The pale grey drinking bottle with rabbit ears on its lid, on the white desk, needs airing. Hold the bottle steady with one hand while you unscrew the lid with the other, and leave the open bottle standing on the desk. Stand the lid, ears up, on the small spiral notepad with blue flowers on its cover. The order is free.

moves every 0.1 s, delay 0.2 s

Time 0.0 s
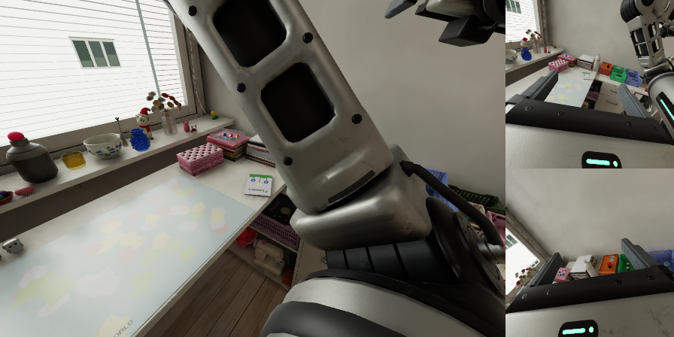C531 R569488343520507598596521479110e487482302 L434524253537507593593503463110e412590184

hold
R499500502498502499500
R498500505495506497500
R495501510489513493500
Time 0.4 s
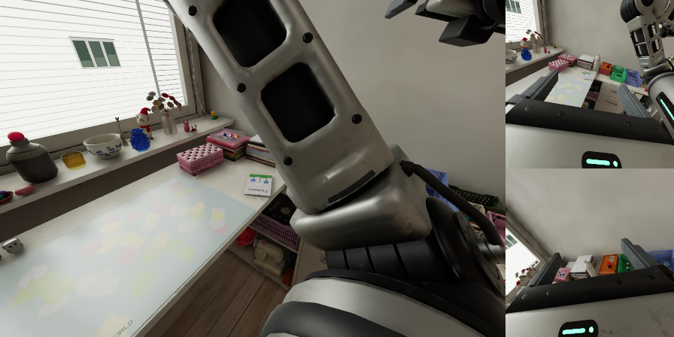C531 R568488343521508597595520478110e486483302 L434524253537507593593503463110e412590184

R493502515483521489500
R491502519479529484500e461572519
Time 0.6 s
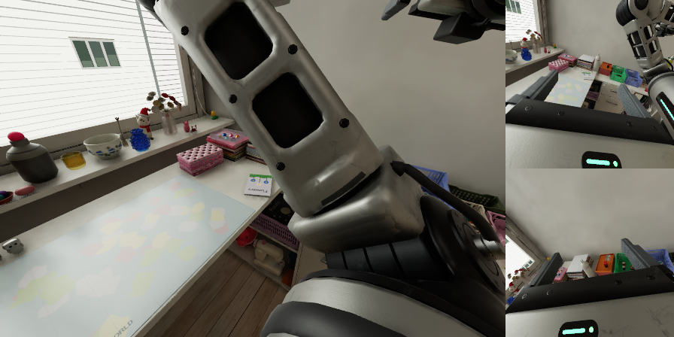C531 R568488345530514594594514468110e481489305 L434524253537507593593504463110e412590184

R490501522478534480500e468582519
R487499522480537477500e486590527
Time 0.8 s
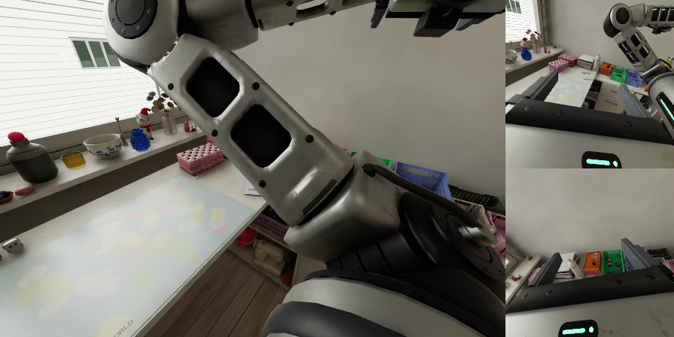C531 R566488349550524583586497449110e472504310 L434524253537507593593503463110e412590184

R487498522483539474500e508593536
R485497522486539471500
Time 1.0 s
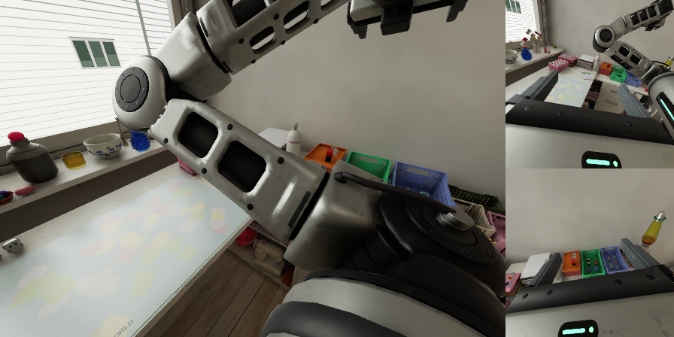C531 R562488355580523556560469426110e469523315 L434524253537507593593503463110e412590184

R483496522489539468500
R482495521492538466500
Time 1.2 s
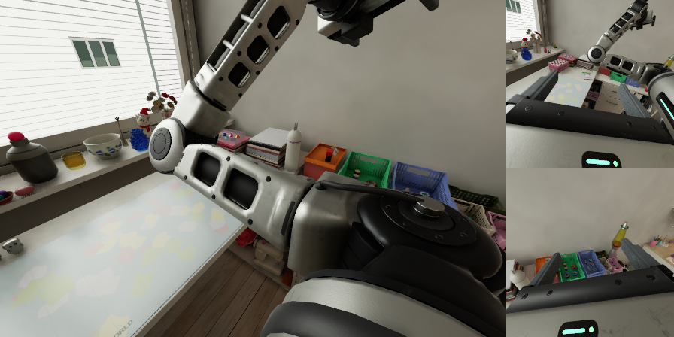C531 R559487359596507528528451418110e474542323 L434524253537507593593503463110e412590184

R481496521494536465500
R479496520496534463500
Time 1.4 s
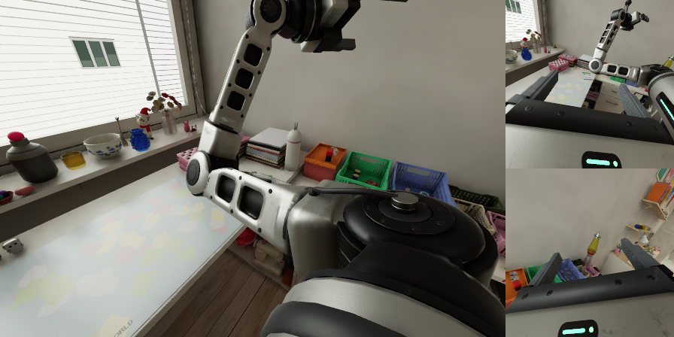C531 R555486364598482500490443418110e485557330 L434524253537507593593503463110e412590184

R476497520498533462500
R475498521499532460500
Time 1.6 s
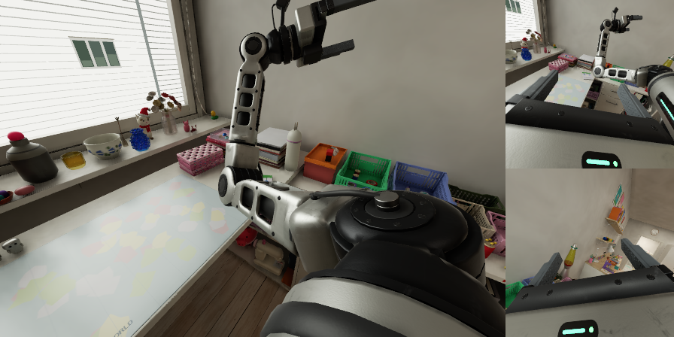C531 R551485367591462483463446424110e499565335 L434524253537507593593503463110e412590184

R474500521499530459500
R474502522499529458500
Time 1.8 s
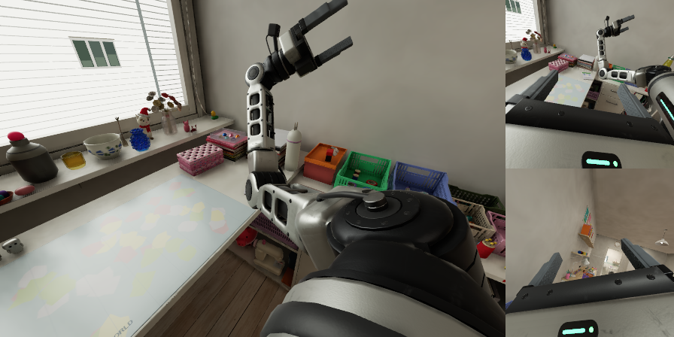C531 R546485372569437464432462437110e514568338 L434524253537507593593503463110e412590184

R474505522499528458500
R475508523499527457500
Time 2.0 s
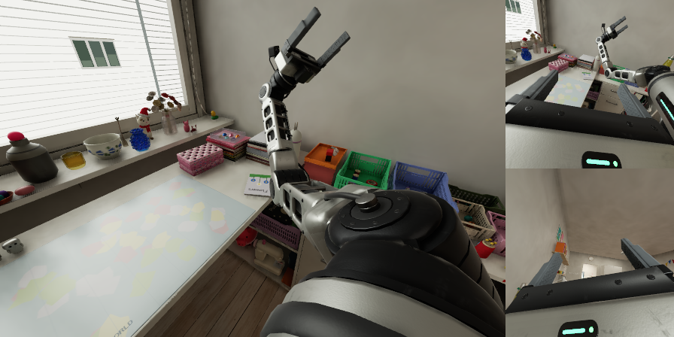C531 R538486378528417452409493460110e527566341 L434524253537507593593503463110e412590184

R475511523499526456500
R476514523499525456500
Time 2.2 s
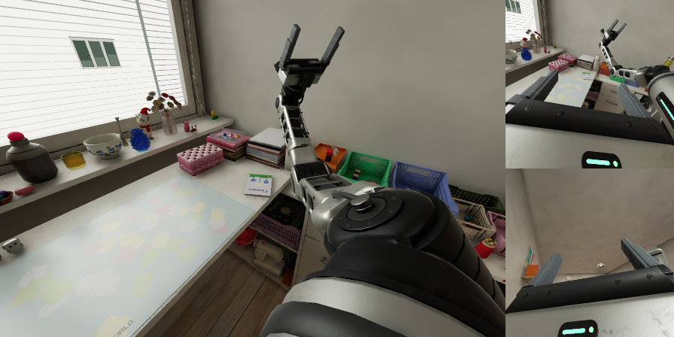C531 R534488382499413450405516474110e539561342 L434524253537507593593503463110e412590184

R478517524499524456500
R481521524499524455500
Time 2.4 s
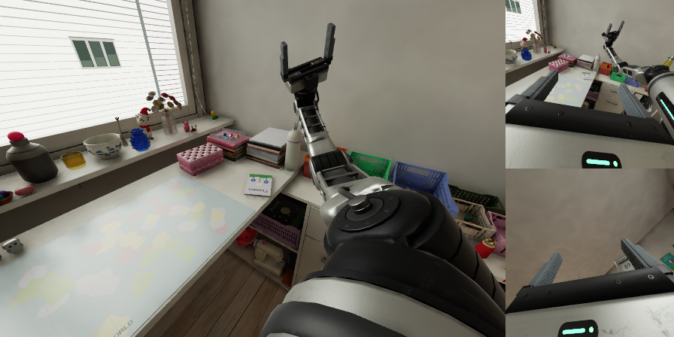C531 R528492389454422457416554494110e548554342 L434524253537507593593503463110e412590184

R485526524500524455500
R488530524500523454500
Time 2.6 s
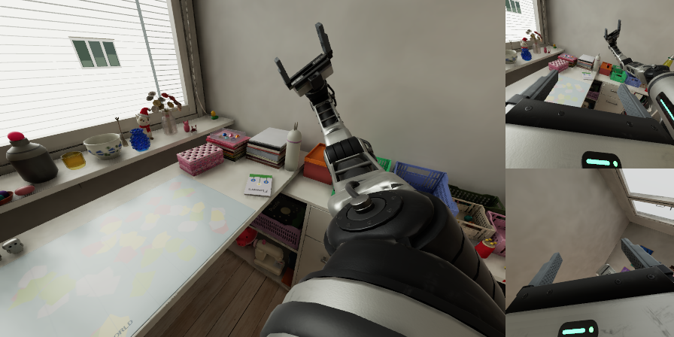C531 R525495393430437466432573504110e555546342 L434524253537507593593503463110e412590184

R492534525500522454500
R498538525501523454500
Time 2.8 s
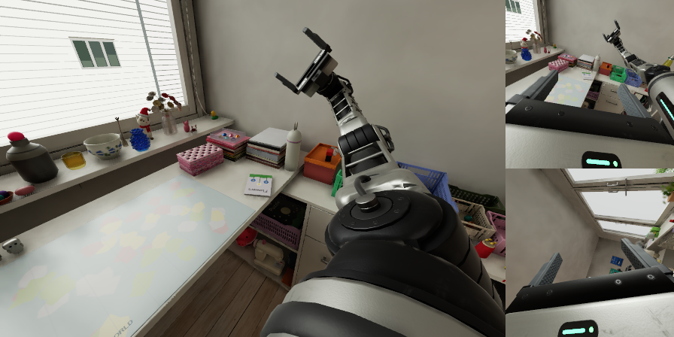C531 R522502398409465480462592513110e560540340 L434524253537507593593503463110e412590184

R503541525502523454500
R507544524503522453500
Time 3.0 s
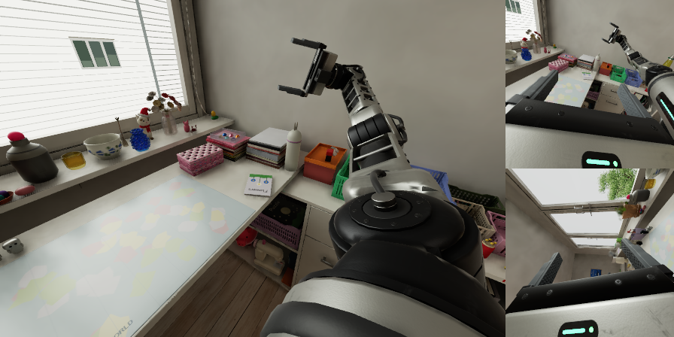C531 R522510403400498496497599516110e563535339 L434524253537507593593503463110e412590184

R511544524505523453500
R516546524508524454500
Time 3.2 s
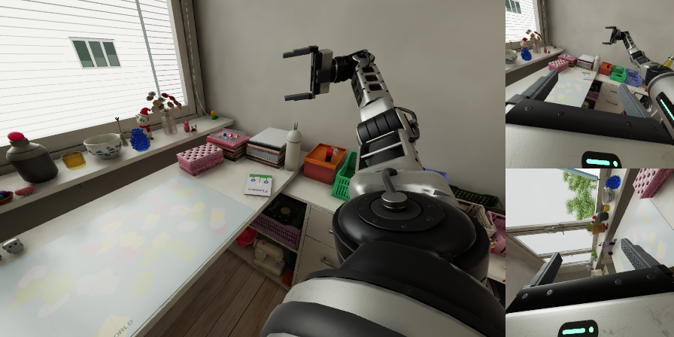C531 R523520408406532512533593515110e565534338 L434524253537507593593503463110e412590184

R520547523511524456500
R523549523515523458500e527485479
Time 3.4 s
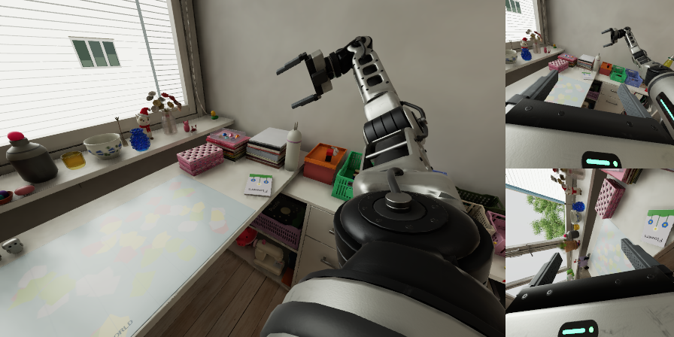C531 R527529413426560530565575510110e570532335 L434524253537507593593503463110e412590184

R526552523519522459500
R526552522522519464500
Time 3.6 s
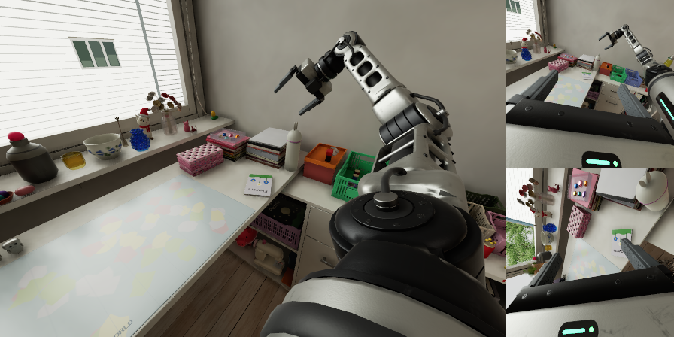C531 R532540418455576547587550503110e576529330 L434524253537507593593503463110e412590184

R524549519524513470500
R519540515521508478500
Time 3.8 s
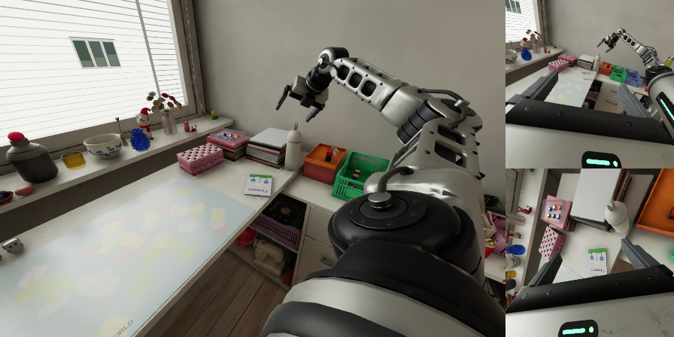C531 R539554424490573568598518494110e580525326 L434524253537507593593503463110e412590184

R513529510515504486500
R507517506509502492500
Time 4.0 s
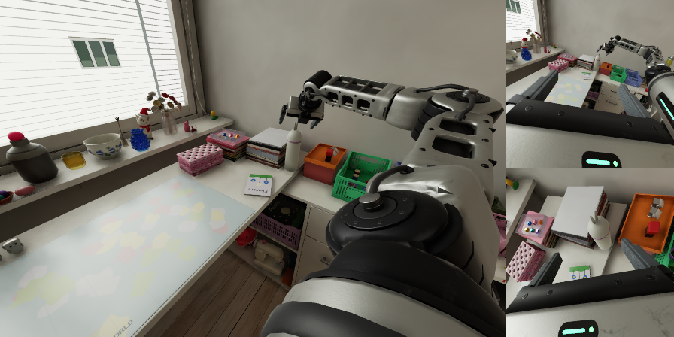C531 R543560427502565576599507492110e581523324 L434524253537507593593503463110e412590184

R503508503504501496500
hold
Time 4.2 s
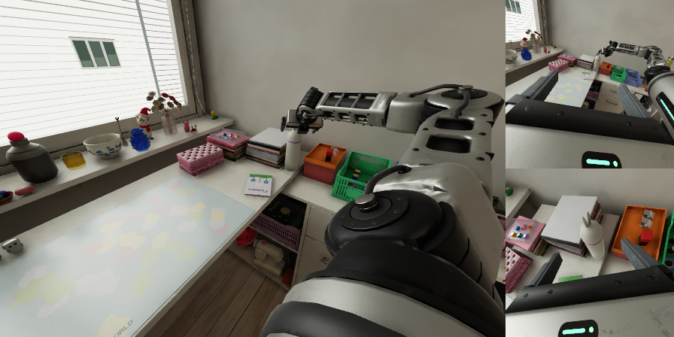C531 R544564428507559580600501490110e581523324 L434524253537507593593503463110e412590184

hold
hold
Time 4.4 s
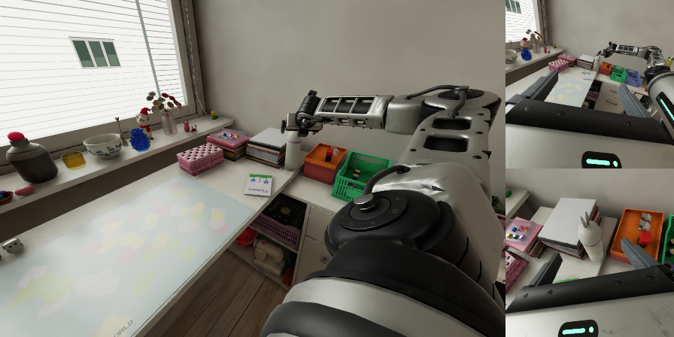C531 R544565428508558581600500490110e580523325 L434524253537507593593503463110e412590184

R501502503501500500500
R501505506501500500494
R501509512
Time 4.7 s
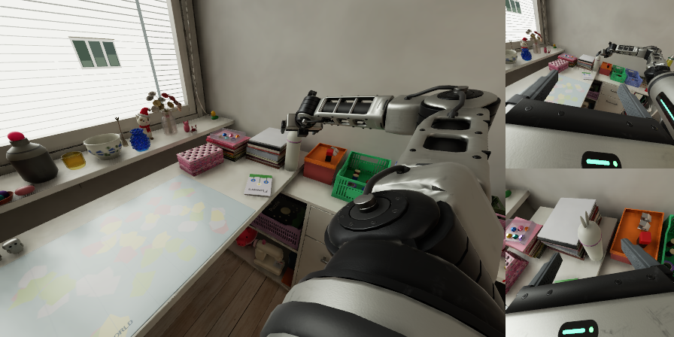C531 R545565429508558581600500490110e580523325 L434524253537507593593503463110e412590184

R501512517500500500493
R502515522
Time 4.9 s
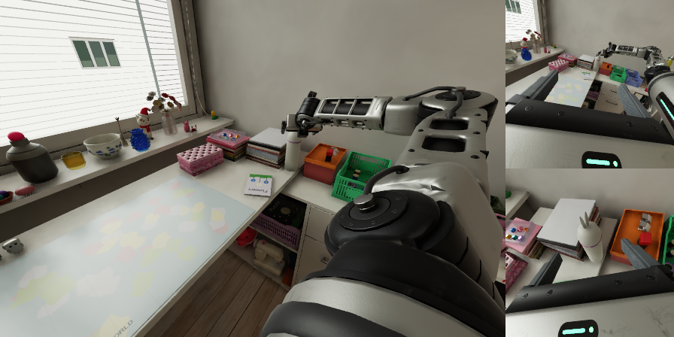C531 R545566430508558581600500490104e579524326 L434524253537507593593503463110e412590184

R502517525500500500494
R502518526
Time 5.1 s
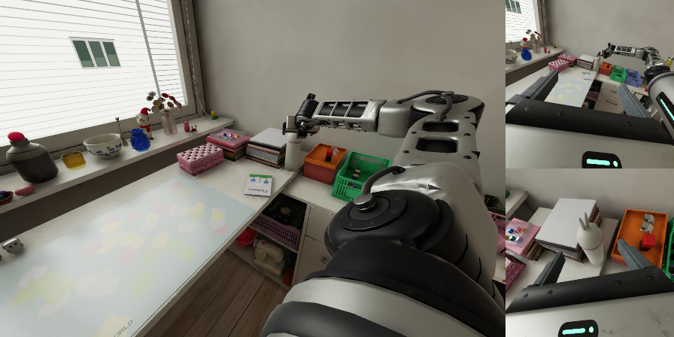C531 R545570436508558581600500490098e577527329 L434524253537507593593503463110e412590184

R502518526500500500495
R502515523
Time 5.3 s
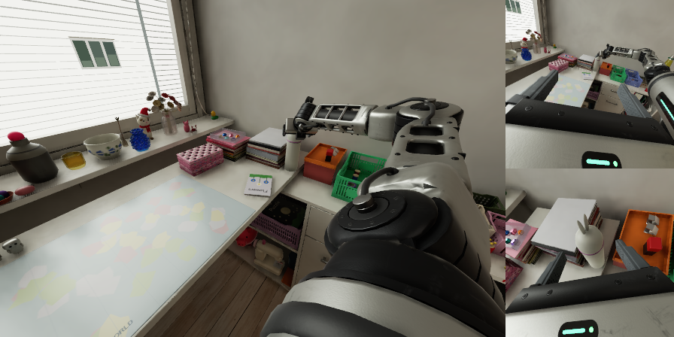C531 R546573440508558581600500490092e573532333 L434524253537507593593503463110e412590184

R502513520
R501509514
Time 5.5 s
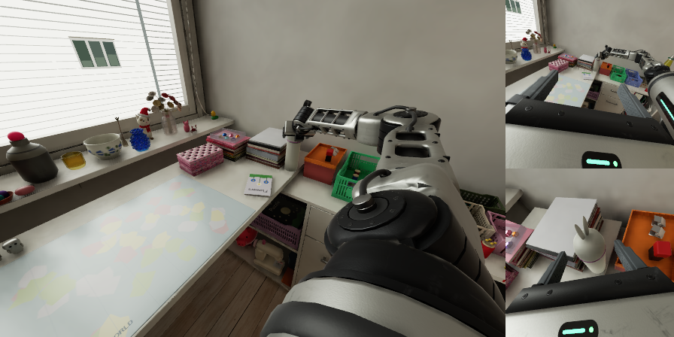C531 R546578446508558581600500490087e569536336 L434524253537507593593503463110e412590184

R501506508
R501502504
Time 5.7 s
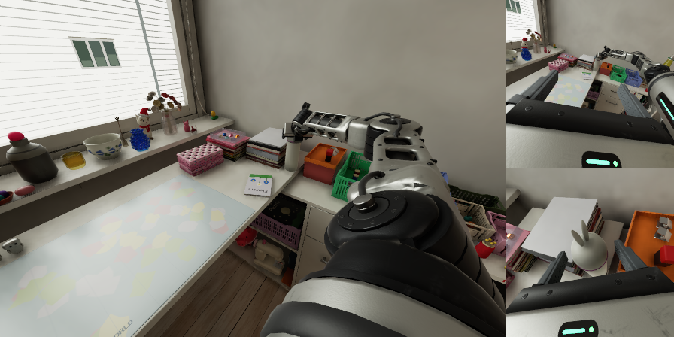C531 R547580449508558581600500490087e566539337 L434524253537507593593503463110e412590184

hold
hold
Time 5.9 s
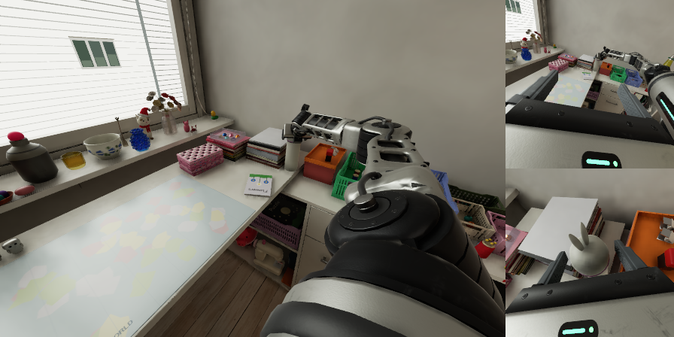C531 R547581451508558581600500490087e565540338 L434524253537507593593503463110e412590184

R500500500500500500460
R500500500500500500460
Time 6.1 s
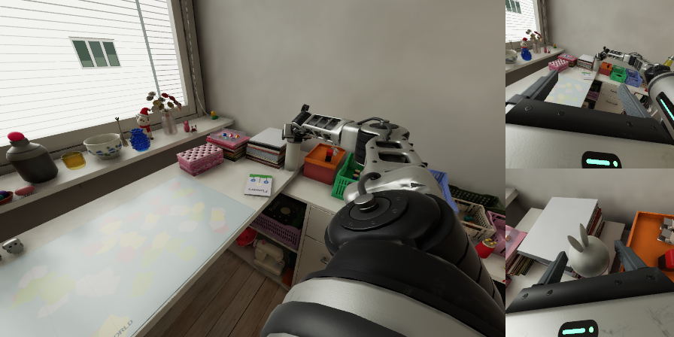C531 R547581451508558581600500490087e564540338 L434524253537507593593503463110e412590184

R500500500500500500460
R500500500500500500490
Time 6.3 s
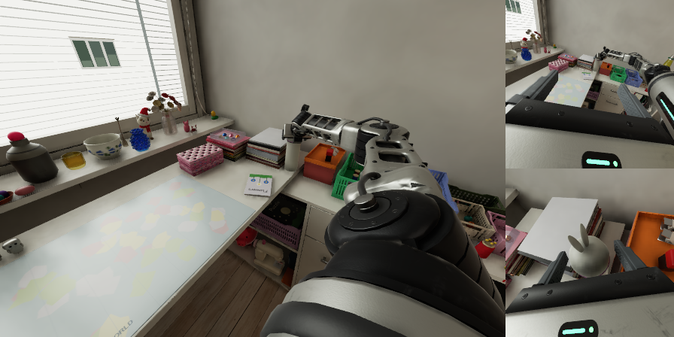C531 R547581451508558581600500490062e564540338 L434524253537507593593503463110e412590184

R500499500500500500490
R500497500500500500490
R500493500
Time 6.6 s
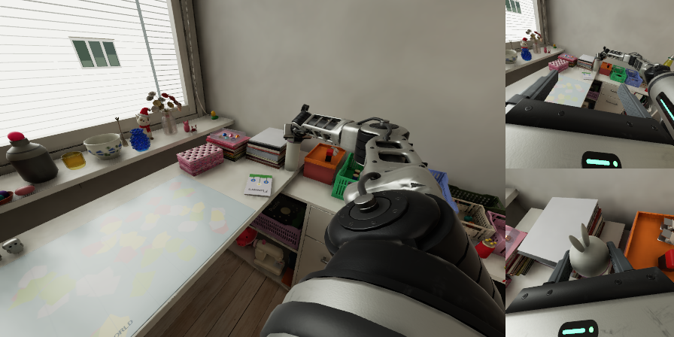C531 R547581451508558581600500490062e564540338 L434524253537507593593503463110e412590184

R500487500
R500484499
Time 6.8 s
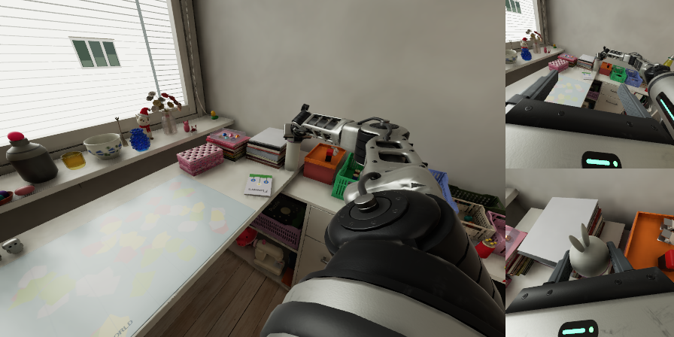C531 R547580451508558581600500490062e564540338 L434524253537507593593503463110e412590184

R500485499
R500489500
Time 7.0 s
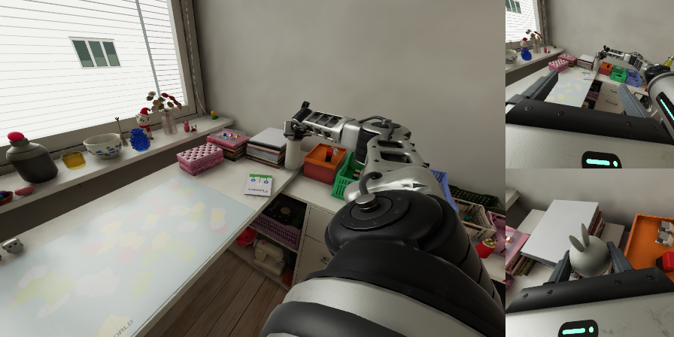C531 R547576451508558581600500490062e565539338 L434524253537507593593503463110e412590184

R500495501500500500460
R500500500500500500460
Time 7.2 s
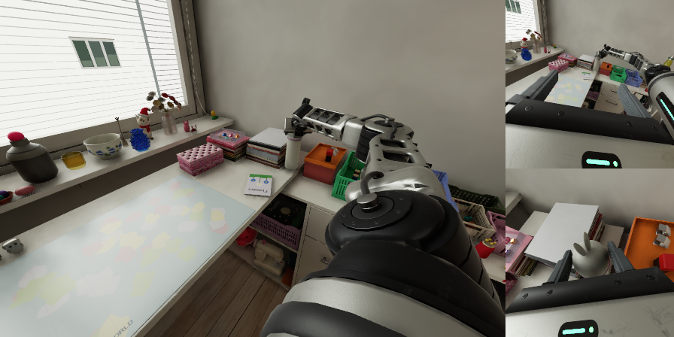C531 R547574451508558581600500490063e565539338 L434524253537507593593503463110e412590184

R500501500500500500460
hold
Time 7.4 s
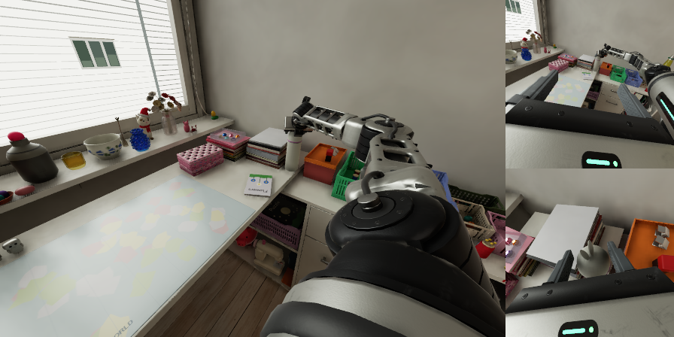C531 R547573451508558581600500490063e565539338 L434524253537507593593503463110e412590184

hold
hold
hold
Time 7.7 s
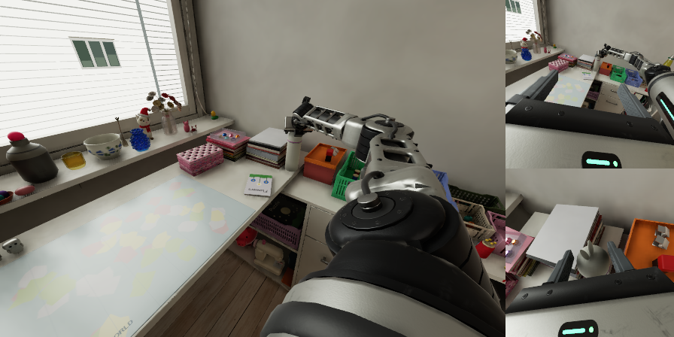C531 R547573451508558581600500490063e565539338 L434524253537507593593503463110e412590184

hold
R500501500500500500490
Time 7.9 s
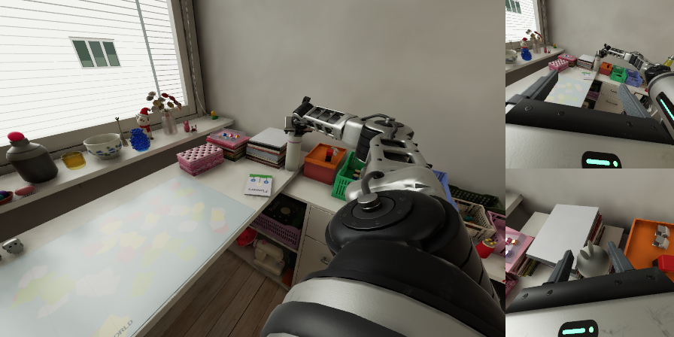C531 R547573451508558581600500490052e565539338 L434524253537507593593503463110e412590184

R500501500500500500532
hold
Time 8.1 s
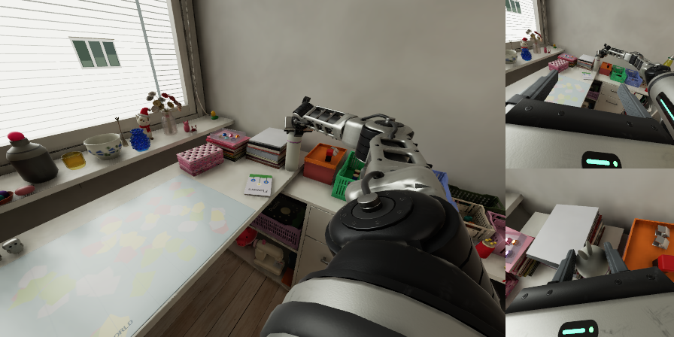C531 R547574451508558581600500490067e565539338 L434524253537507593593503463110e412590184

hold
hold
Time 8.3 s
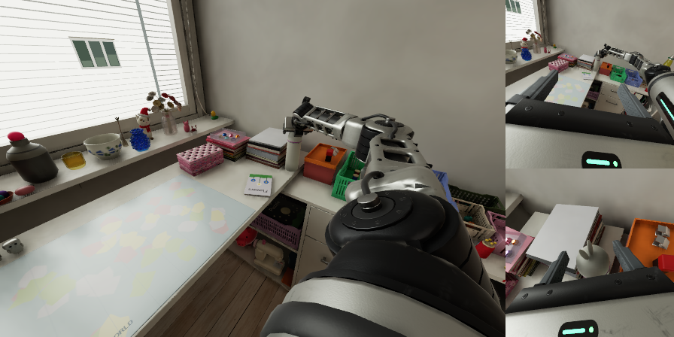C531 R547574451508558581600500490084e565539338 L434524253537507593593503463110e412590184

R500501500
R500504500
R500509500
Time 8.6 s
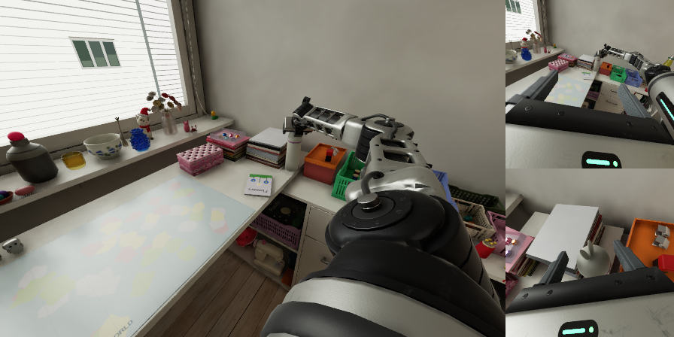C531 R547574451508558581600500490084e565539338 L434524253537507593593503463110e412590184

R500514500
R500515500
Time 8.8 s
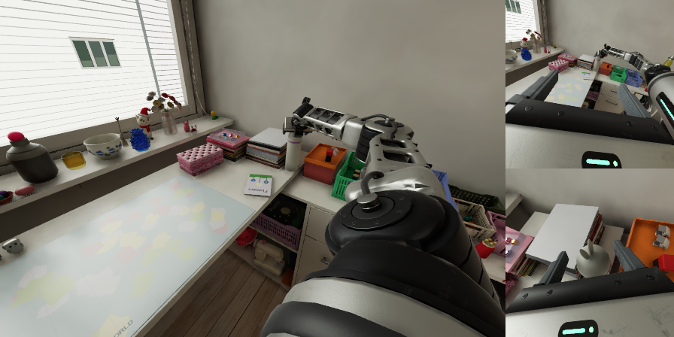C531 R547575451508558581600500490084e565539338 L434524253537507593593503463110e412590184

R499512500
R499507499
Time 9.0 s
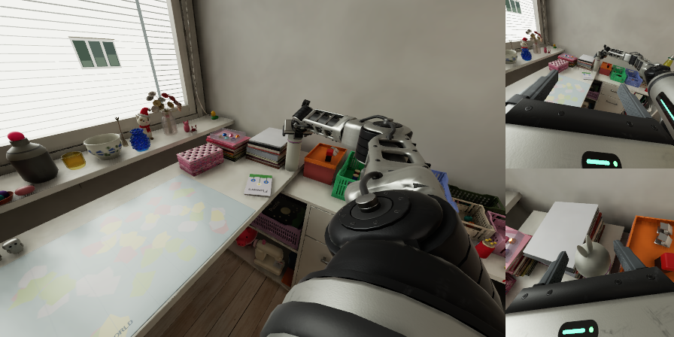C531 R547578451508558581600500490084e565540338 L434524253537507593593503463110e412590184

hold
hold
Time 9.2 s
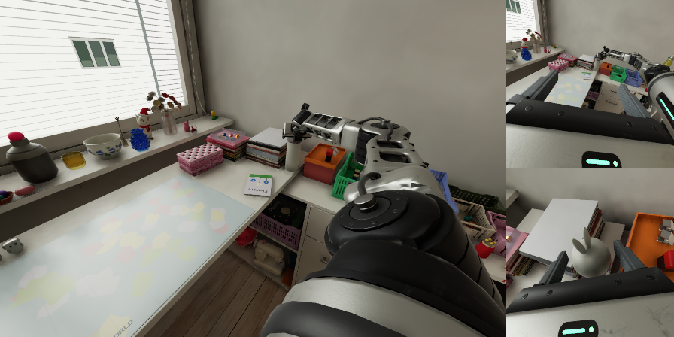C531 R547580451508558581600500490084e565540338 L434524253537507593593503463110e412590184

hold
R501500500500500500460
